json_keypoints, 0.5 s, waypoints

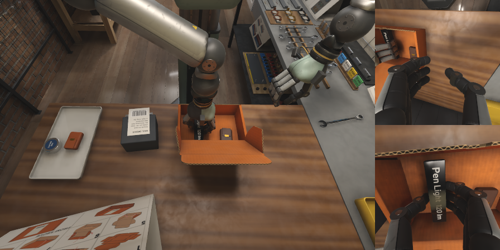R 486 -47 39, 0 -1 -100, 6 100 -1, 27, tips 0 -23 145, 23 22 146, 0 22 146, -23 22 147. L 475 217 174, 13 -25 -96, 9 97 -25, 29, tips 0 24 145, 23 -23 146, 0 -23 146, -23 -23 147. Base. Camera 823 -118 612, -52 4 -86, 6 100 2
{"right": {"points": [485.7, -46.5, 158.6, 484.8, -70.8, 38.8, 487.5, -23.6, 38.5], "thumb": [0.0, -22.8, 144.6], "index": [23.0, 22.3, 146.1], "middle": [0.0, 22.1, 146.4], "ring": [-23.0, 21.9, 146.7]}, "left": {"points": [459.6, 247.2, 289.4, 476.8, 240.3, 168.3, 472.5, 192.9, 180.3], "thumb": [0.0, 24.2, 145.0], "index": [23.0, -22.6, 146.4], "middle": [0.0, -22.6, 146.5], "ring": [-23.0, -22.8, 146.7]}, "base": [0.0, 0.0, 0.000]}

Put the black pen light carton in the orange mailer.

{"right": {"points": [485.6, -47.2, 141.4, 485.6, -63.9, 21.5, 487.4, -31.6, 21.3], "thumb": [0.0, -10.3, 140.3], "index": [23.0, 16.9, 144.4], "middle": [0.0, 15.6, 144.6], "ring": [-23.0, 14.1, 144.7]}, "left": {"points": [459.6, 247.1, 289.4, 476.7, 240.3, 168.3, 472.5, 192.8, 180.4], "thumb": [0.0, 24.2, 144.9], "index": [23.0, -22.4, 146.3], "middle": [0.0, -22.5, 146.4], "ring": [-23.0, -22.2, 146.6]}}
